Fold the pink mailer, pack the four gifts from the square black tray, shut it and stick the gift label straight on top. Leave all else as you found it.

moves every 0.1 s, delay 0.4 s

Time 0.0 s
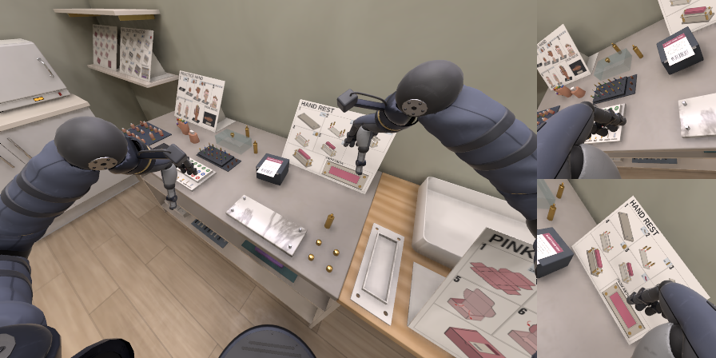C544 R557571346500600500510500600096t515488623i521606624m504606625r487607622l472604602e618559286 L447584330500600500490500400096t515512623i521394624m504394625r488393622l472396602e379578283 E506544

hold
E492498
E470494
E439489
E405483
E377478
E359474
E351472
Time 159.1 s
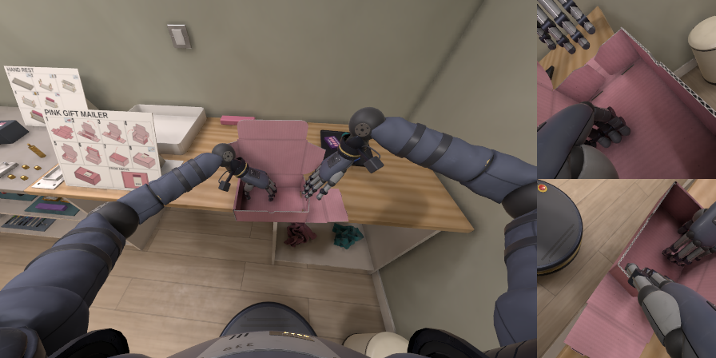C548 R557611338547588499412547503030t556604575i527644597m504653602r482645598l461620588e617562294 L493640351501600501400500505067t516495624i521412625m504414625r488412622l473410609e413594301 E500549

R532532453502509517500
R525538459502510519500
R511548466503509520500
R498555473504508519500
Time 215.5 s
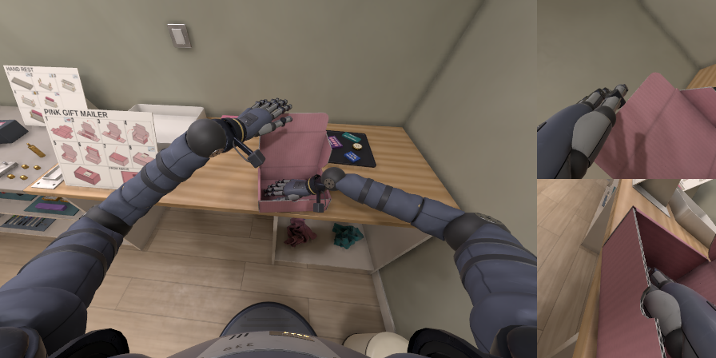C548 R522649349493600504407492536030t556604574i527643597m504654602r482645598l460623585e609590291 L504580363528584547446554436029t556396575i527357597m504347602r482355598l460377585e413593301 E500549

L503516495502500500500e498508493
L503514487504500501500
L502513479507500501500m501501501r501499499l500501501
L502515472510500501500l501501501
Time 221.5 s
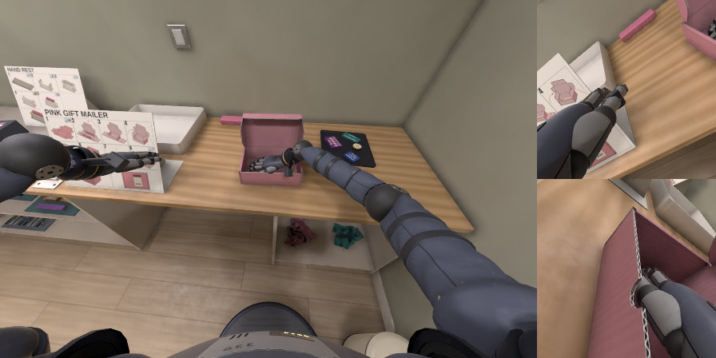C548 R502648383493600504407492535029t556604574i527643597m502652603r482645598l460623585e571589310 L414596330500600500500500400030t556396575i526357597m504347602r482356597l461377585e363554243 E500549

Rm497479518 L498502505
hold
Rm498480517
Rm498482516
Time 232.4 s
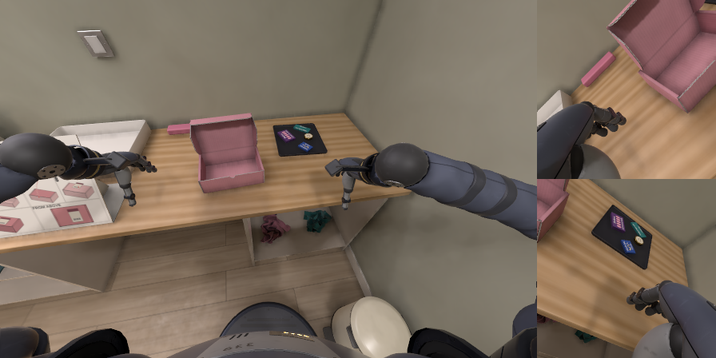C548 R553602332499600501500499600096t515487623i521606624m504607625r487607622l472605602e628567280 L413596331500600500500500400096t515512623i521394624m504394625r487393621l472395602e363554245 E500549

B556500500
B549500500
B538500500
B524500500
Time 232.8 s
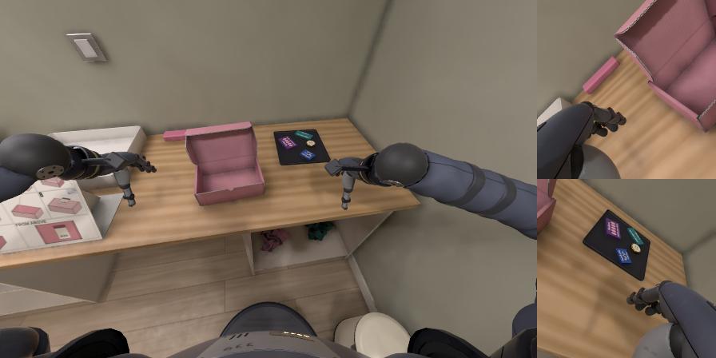C549 R553602332500600500500500600096t515487623i521606624m504607625r487607622l472605602e628566278 L413597330500600500500500400096t515512623i521394624m504394625r487393621l472395602e363554242 E500549

B510500502
B505500514
B507500531
R498500500 L498500500 B512501549
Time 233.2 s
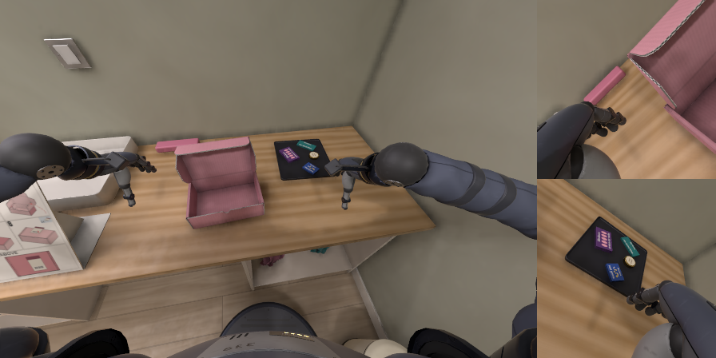C549 R553602331500600500500500600096t515487623i521606624m504607625r487607622l472605602e628566277 L413597330500600499500499400096t515512623i521394624m504394625r487393621l472395602e363554242 E500549

B515501559
R498501503 L498502501 B516501560
R499500500500499500500 B514501553
B510501540
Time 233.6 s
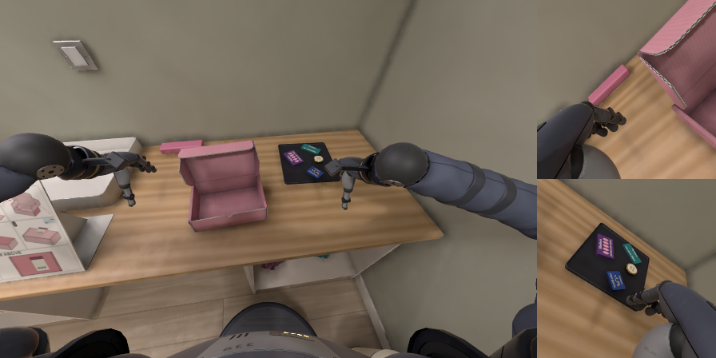C548 R553601332499600501500499600096t515487623i521606624m504607625r487607622l472605602e626567283 L413596331500600500500500400096t515512623i521394624m504394625r487393621l472395602e362554241 E500549

R502499498500500500500 L502499499 B506500522
hold
L502499501
R501500499
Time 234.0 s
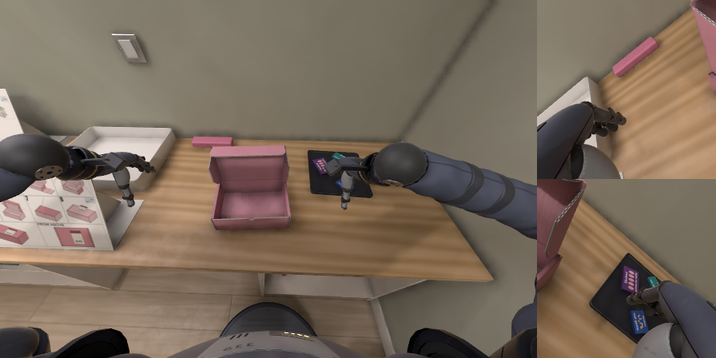C549 R552602332500600500499500600096t515487623i521606624m504607625r487607622l472605602e627567279 L413597330500600500500500400096t515512623i521394624m504394625r487393621l472395602e363553240 E500549

hold
hold
hold
hold
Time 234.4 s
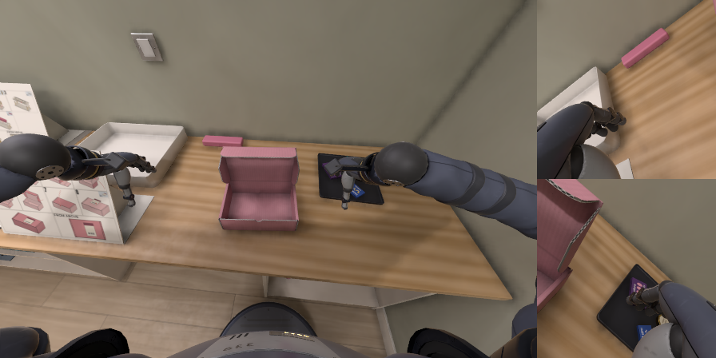C549 R553602332500600500500500600096t515487623i521606624m504607625r487607622l472605602e628566278 L413597330500600500500500400096t515512623i521394624m504394625r487393621l472395602e363554242 E500549

hold
hold
hold
hold
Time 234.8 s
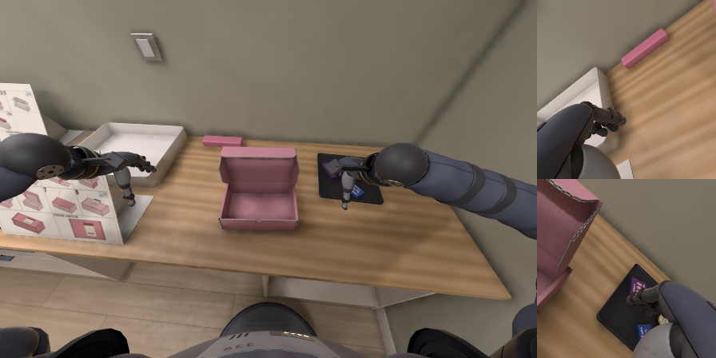C549 R553602331500600500500500600096t515487623i521606624m504607625r487607622l472605602e628566278 L413597330500600500500500400096t515512623i521394624m504394625r487393621l472395602e363554242 E500549

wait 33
R506501517500498500500
R512503536500496500500
R516504549500495500500
R517504555500494500500
R518504559501493500500
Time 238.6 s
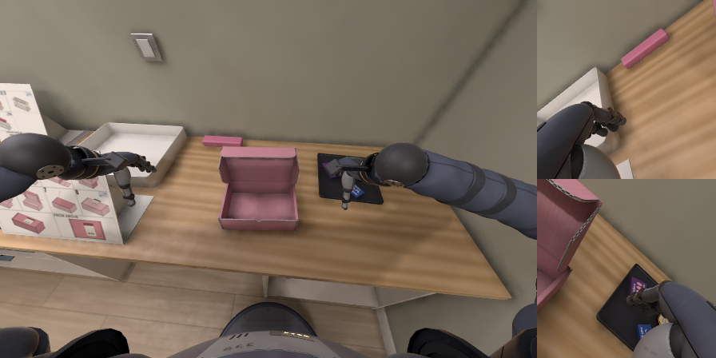C549 R554602334500600500499500600096t515487623i521605624m504607625r487607622l472604602e628567278 L413597330500600500500500400096t515512623i521394624m504394625r487393621l472395602e363554243 E500549

R518504558501493500500
R517505553501494500500e488500517
R515507547501495500500
R512513538501496500500
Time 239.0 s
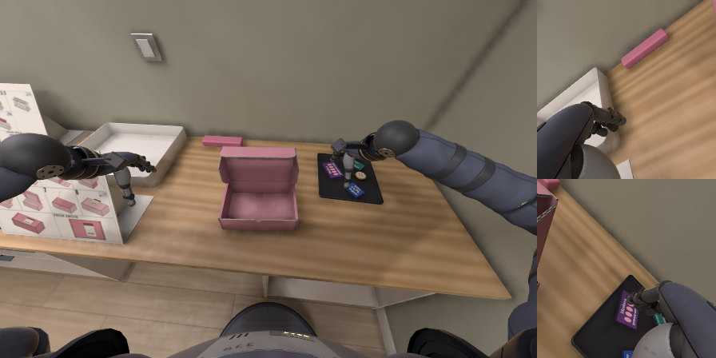C549 R561604357500600499490501599096t515487623i521605624m504607625r487607622l472604602e625568282 L413597330500600500500500400096t515512623i521394624m504394625r487393621l472395602e363554242 E500549

R509520530501496500500
R507529524501496500500
R507537520501497500500
R506538517501498500500
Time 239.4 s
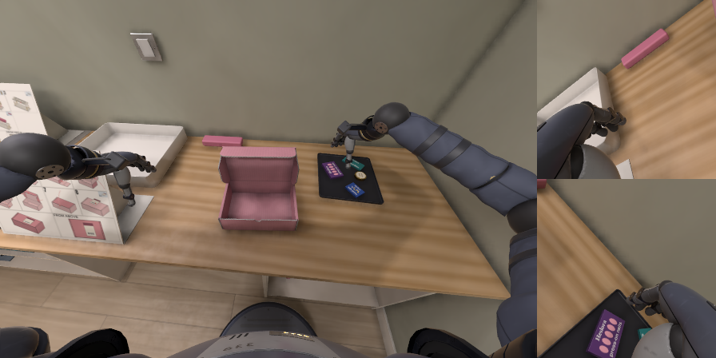C549 R567607377500600499482501598096t515487623i521605624m504607625r487607622l472604602e619569289 L413596330500600500500500400096t515512623i521394624m504394625r487393621l472395602e363554242 E500549

R504533514501498500500
R502519508
hold
hold
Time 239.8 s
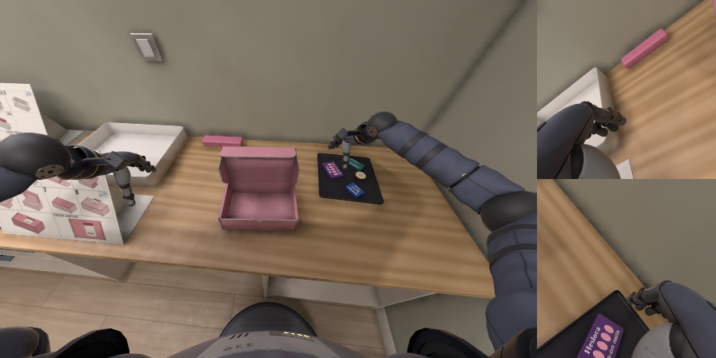C549 R570621386500600499478501597096t515487623i521605624m504607625r487607622l472604602e615574292 L413596330500600500500500400096t515512623i521394624m504394625r487393621l472395602e363554242 E500549

hold
hold
hold
hold
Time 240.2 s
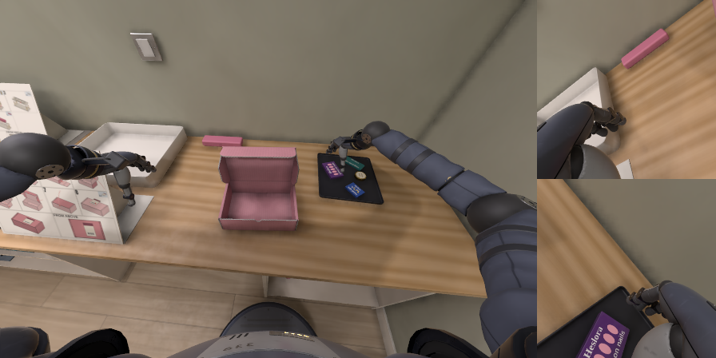C549 R570626388500600500476500597096t515487623i521605624m504607625r487607622l472604602e613576293 L413596330500600500500500400096t515512623i521394624m504394625r487393621l472395602e363554243 E500549

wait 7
R500502500
R500512500
R501523500
R501527500e497507500
R500523501
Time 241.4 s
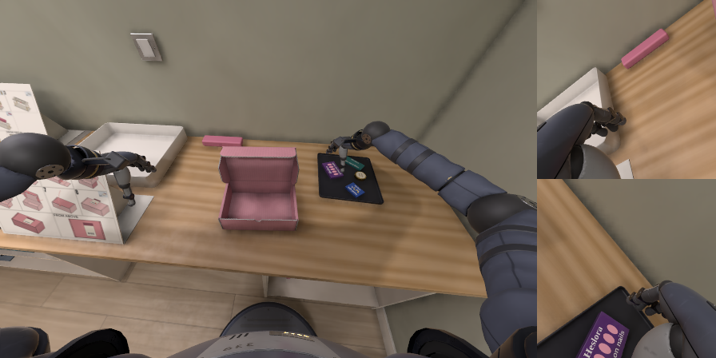C549 R571626388500600500476500597096t515487623i521605624m504607625r487607622l472604602e613576293 L413596330500600500500500400096t515512623i521394624m504394625r487393621l472395602e363554242 E500549

R500518500
R500513499
R500507500
hold
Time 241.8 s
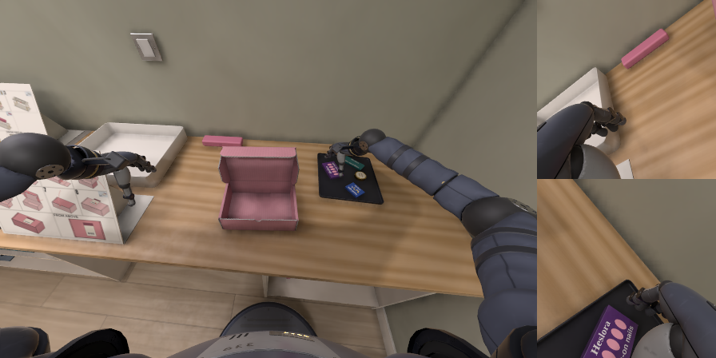C549 R571635388500600500476500597096t515487623i521605624m504607625r487607622l472604602e612579293 L413596330500600500500500400096t515512623i521394624m504394625r487393621l472395602e363554242 E500549

hold
hold
hold
hold
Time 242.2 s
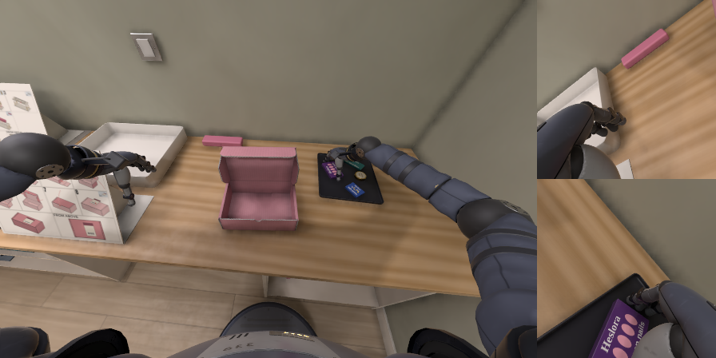C549 R571639388500600500476499597096t515487623i521605624m504606625r487607622l472604602e611581293 L413596330500600500500500400096t515512623i521394624m504394625r487393621l472395602e363554243 E500549

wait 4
Rt500503501i500498501m500498500r500498500l500498501
Rt500505501i500495501m500495500r500495500l500497502
hold
Rt500505500i500494500m500494500r500496500
Rt499507501i500495500m500494501r500496500l500497502
Rt499507501i500495500m500493501r500496500l500496502
R501502499t500502500i500499500r500496500
Rt500501500m500494500r500496500l500498501
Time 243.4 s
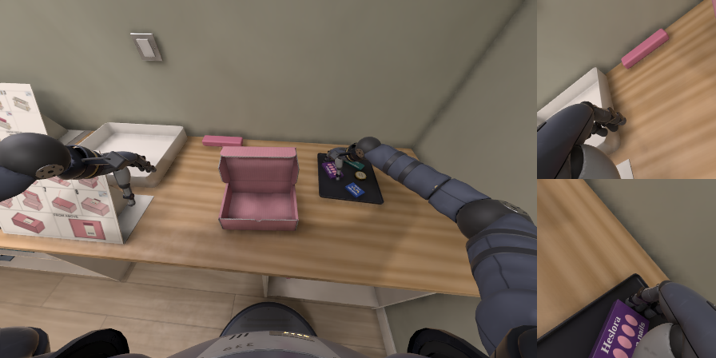C549 R571640388500600501476499597095t516492624i521600625m504604625r487602622l472602604e611581293 L413596330500600500500500400096t515512623i521394624m504394625r487393621l472395602e363554243 E500549

Rm500494500r500501500l500498501
hold
Rm500494501l500497501
Rm500494501l501496501
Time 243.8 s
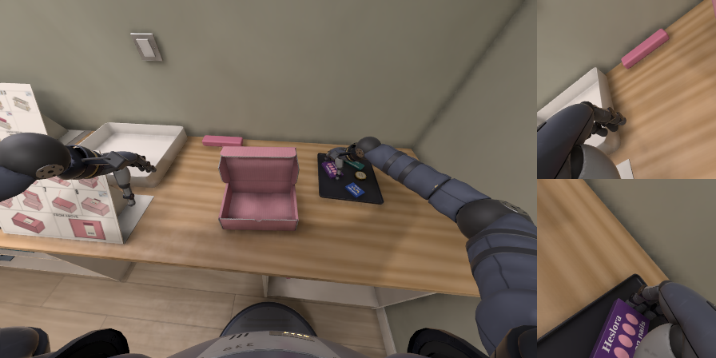C549 R571639388500600501476499597089t515495624i521598625m504600625r487598622l472598606e611581293 L413596330500600500500500400096t515512623i521394624m504394625r487393621l472395602e363554243 E500549

Rt500505501i500497501m500498501
Rt500512502i500494501m500497501l500499501
Rt500519502i500490501m500495500r500499500
Rt501521501i499489501m500493500r500498500
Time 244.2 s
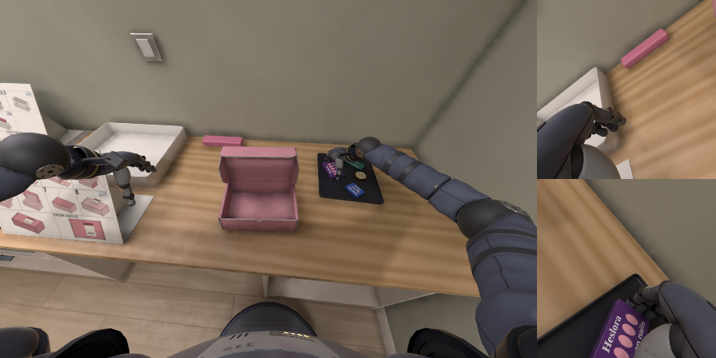C549 R571639388500600501476499597089t515494624i521598625m504598625r487599622l472595607e611581293 L413596330500600500500500400096t515512623i521394624m504394625r487393621l472395602e363554243 E500549

Rt501519501
hold
Ri500488501r500498500
hold
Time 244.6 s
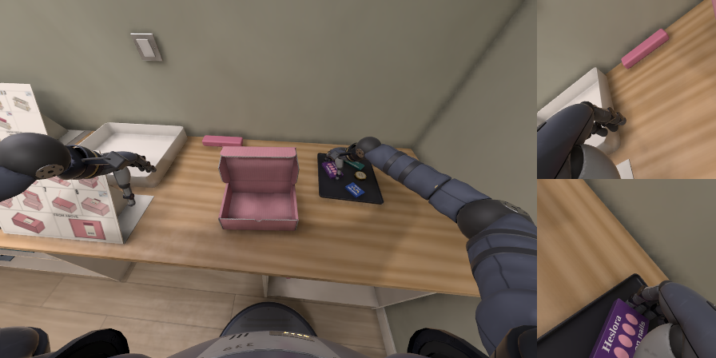C549 R571639388500600501476499597086t515497624i521597625m504598625r487599622l472593608e611581293 L413596330500600500500500400096t515512623i521394624m504394625r487393621l472395602e363554243 E500549

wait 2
R501501499
R501490499
R501475500
R500461501
R499456499
R499465494
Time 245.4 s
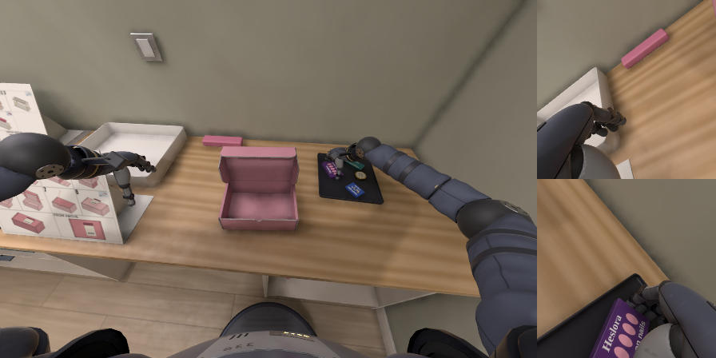C549 R571639388500600500476500597085t515497624i521597625m504597625r487598622l472593608e612580293 L413596330500600500500500400096t515512623i521394624m504394625r487393621l472395602e363554243 E500549

R499478489499500500500t499519501r501497500
R498486479497500500500
R497489468496501500500e516491485
R495490457496502500500e520490480
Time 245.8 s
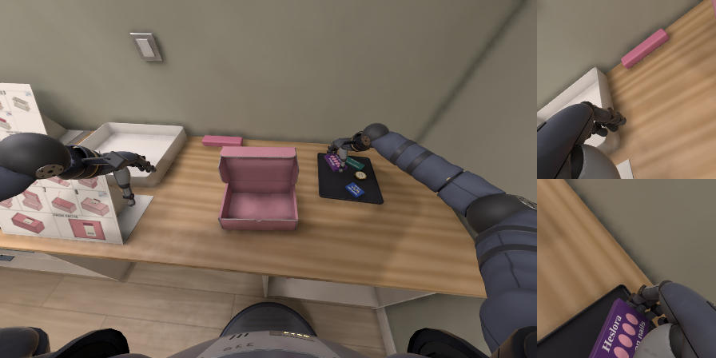C549 R571623388500600500476500597085t515497624i521597625m504597625r487598622l472593608e614575293 L413596330500600500500500400096t515512623i521394624m504394625r487393621l472395602e363554243 E500549

R492491450495502500500
R488492444494501500500
R485493441493502501500
R481494440493502501500
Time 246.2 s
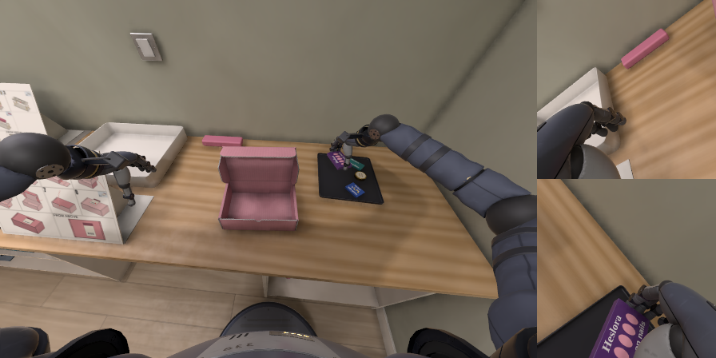C549 R570618377500600497478503597085t515497624i521596625m504597625r488598621l472593608e621571286 L413597330500600500500500400096t515512623i521394624m504394625r487393621l472395602e363554242 E500549

R477494441494502500500
R472495444495503500500
R468496449495503500500e499499503
R461496458496503500500e488504518
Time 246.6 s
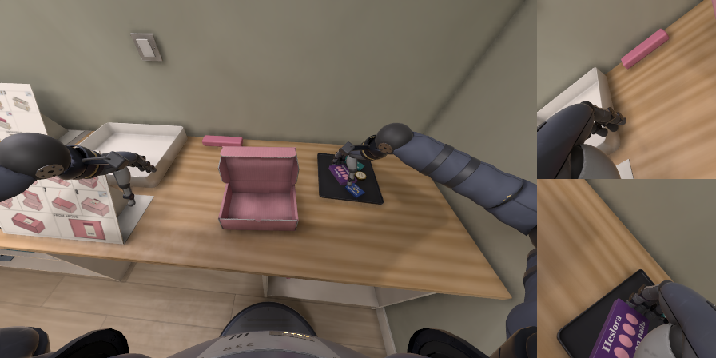C549 R564614353499599489481511597085t515497624i521596625m504597625r488598621l472593608e628569277 L413596330500600500500500400096t515512623i521394624m504394625r487393621l472395602e363554242 E500549

R454496466498503500500e478508531
R444497475502504500500
R436497481506505499500
R431497485509505499500r499497501
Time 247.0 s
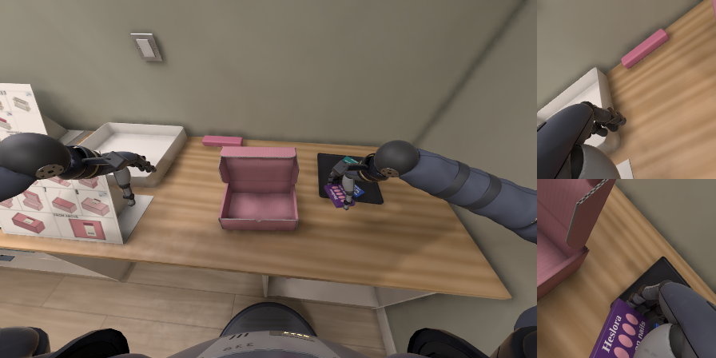C549 R552612330499599483485517597085t515497624i521596625m504597625r488598621l472593608e627569278 L413596330500600500500500400096t515512623i521394624m504394625r487393621l472395602e363554243 E500549

R430497488511505500500e424505554
R430498491512505500500e419480551
R431498493513505499500e414465544
R435498500514504499500e415472528
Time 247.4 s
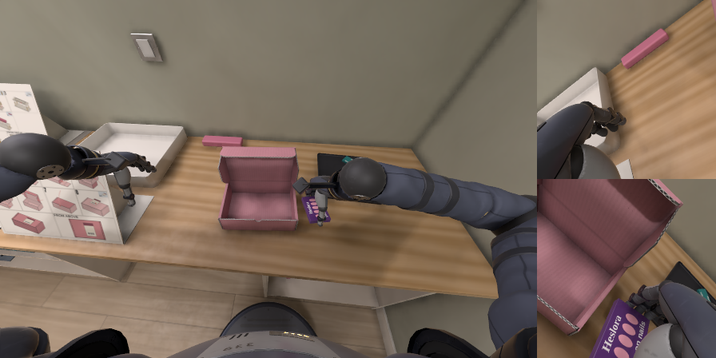C549 R527611319499599489491511599085t515497624i521596625m504597625r488598621l472593608e606577299 L413596330500600500500500400096t515512623i521394624m504394625r487393621l472395602e363554243 E500549

R440499509513504500500e426487513
R458507523509502500500e457497504
R478517536506501500500e488502501
R492526538502500501500e503507499
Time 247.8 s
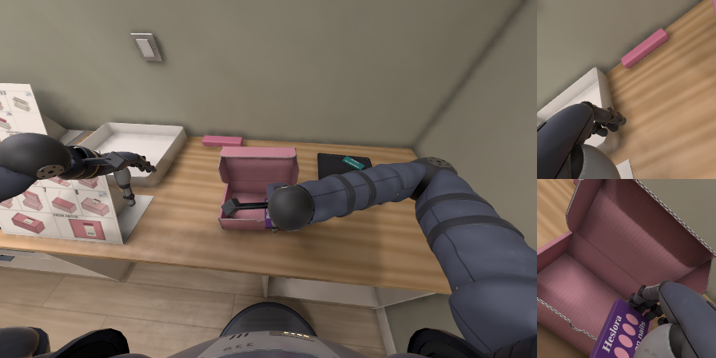C549 R498610317500600508499492600085t515497624i521596625m504597625r487597622l472593608e570567317 L413597330500600500500500400096t515512623i521394624m504394625r487393621l472395602e363554242 E500549

R497533533498499501500e507514497
R499537525493499501500r501498500e508517496
R500539518488500501500e508517496
R501536511489500501500e506516496
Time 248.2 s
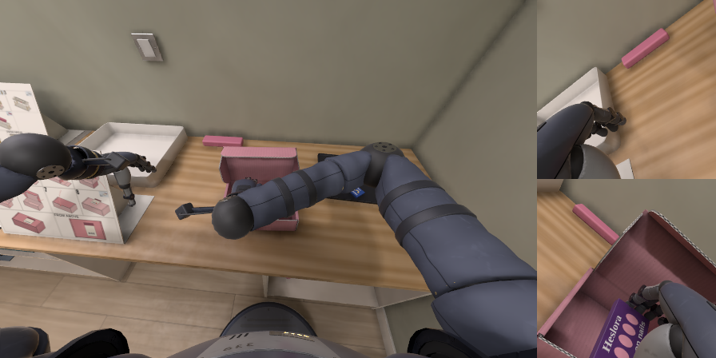C549 R482614329501598520502480598085t515497624i521596625m504597625r487597622l472593608e559567318 L413597330500600500500500400096t515512623i521394624m504394625r487393621l472395602e363554243 E500549

R501530507492500501500e503514496
R501524504494500501500e502511497
R501519502496500501500
R501512501498500500500
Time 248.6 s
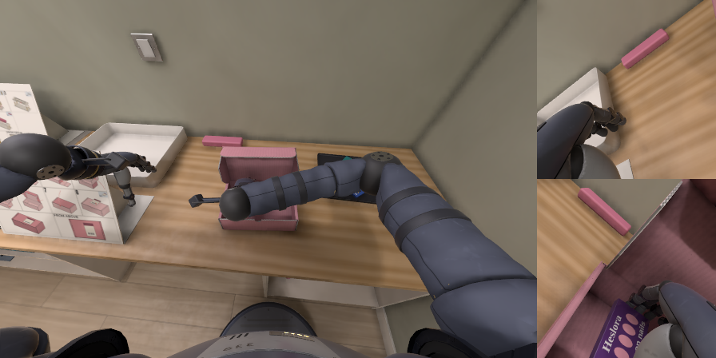C549 R481630338501600508502492600085t515497624i521596625m504597625r487598622l472593608e561574316 L413597330500600500500500400096t515512623i521394624m504394625r487393621l472395602e363554243 E500549

hold
hold
hold
hold
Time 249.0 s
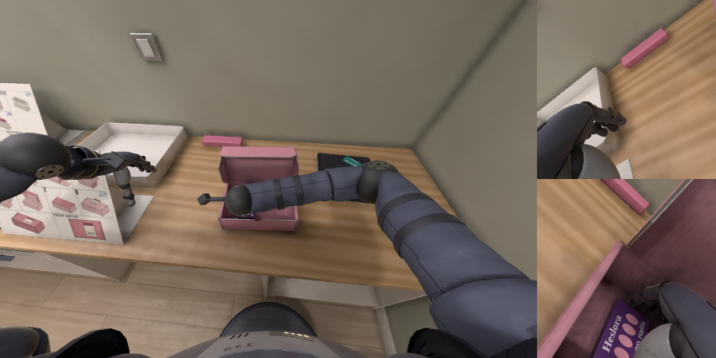C549 R481640339500600500502500600085t515497624i521596625m504597625r487598622l472593608e561577315 L413596330500600500500500400096t515512623i521394624m504394625r487393621l472395602e363554242 E500549

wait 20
Rt500519502i500490502r499497501
hold
hold
Rt500515501i500492501m500496500r500499500
Rt500506501i500497500m500498500
